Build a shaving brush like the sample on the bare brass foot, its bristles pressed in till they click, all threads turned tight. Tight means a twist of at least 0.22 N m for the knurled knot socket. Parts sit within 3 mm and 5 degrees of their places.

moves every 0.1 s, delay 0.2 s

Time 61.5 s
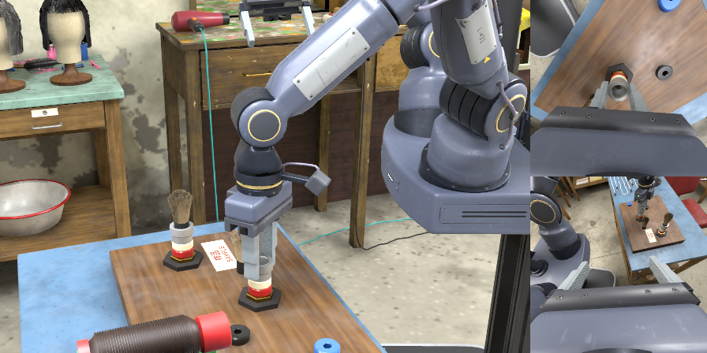C523 R507564573519563425402504478110e565499642 L496625460500600500442500419036e555516471

L501499501500555500500
L501499501500556500500
L501499501500556500500e507508488
L501499501500557500500
L501499501500556500500
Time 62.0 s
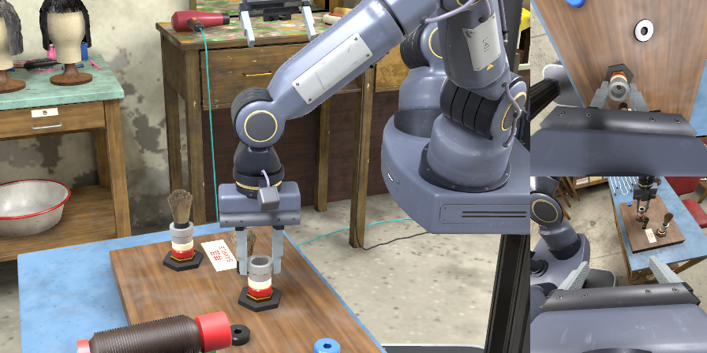C523 R507564573519563425402504478110e565499642 L496625459500600500400500503036e558519466

L501499501500555500500
L501499501501554500500
L501499501501542500500
L501499501501528500500
L501499501500519500500
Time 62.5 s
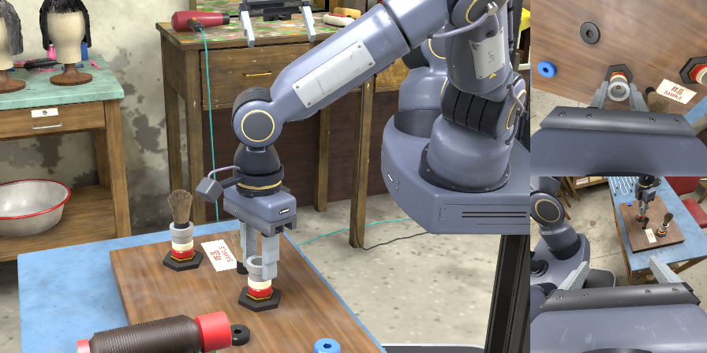C523 R507563573519563425402504478110e565499642 L496625459500600500447500585036e561522460

L501499501500518500500
L501499501500518501500
L501499501500518500500
L501499501500518500500
L501499501500517500500
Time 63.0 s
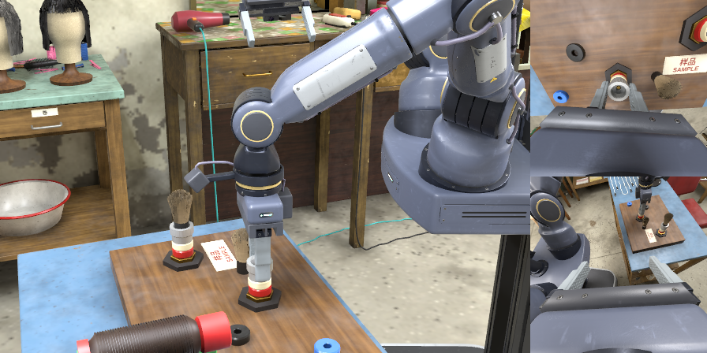C523 R507564573519563425402504478110e565499642 L496625459500600500485500599036e562524458

L501499500500513500500
L501499500500509500500
L501499500500507500490
L501499501500500500500
hold
